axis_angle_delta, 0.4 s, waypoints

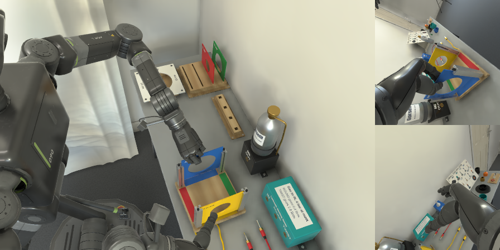R 500 -285 470, 67 57 -48, 66 -75 1, 96, tips 15 -12 123, 21 106 124, 4 106 125, -13 107 122, -28 104 102. L 448 71 184, 42 4 -91, -22 97 -6, 0, tips 16 -38 124, 24 -53 126, 6 -52 125, -10 -43 56, -21 -40 53. Base. Camera 399 -489 1130, 2 59 -80, 100 -4 0

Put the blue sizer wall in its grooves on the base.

right position: 0.0 0.0 0.0
left position: -0.1 0.0 -3.1; rotation: -0.72 -0.68 -0.13 0.3; gripper: 0.1; thumb: 0.2 -1.4 -0.5; index: -0.1 0.7 -0.3; middle: 0.0 0.7 -0.4; ring: 0.1 0.1 0.0; little: 0.1 0.0 0.0
base: 0.0 0.0 0.0
